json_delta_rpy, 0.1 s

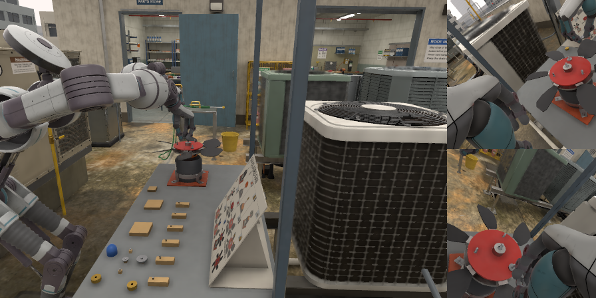R 708 38 266, 0 0 -100, 73 68 0, 9, tips 21 41 152, 33 70 154, 9 70 154. L 637 413 330, 1 0 -100, -89 46 0, 27, tips 21 -35 153, 34 -81 155, 9 -82 155. Base. Camera 752 -1294 637, 10 94 -31, 99 -10 2

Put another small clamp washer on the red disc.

{"right": {"position": {"x": 9.2, "y": 26.1, "z": 3.3}, "grip": 0.00}}
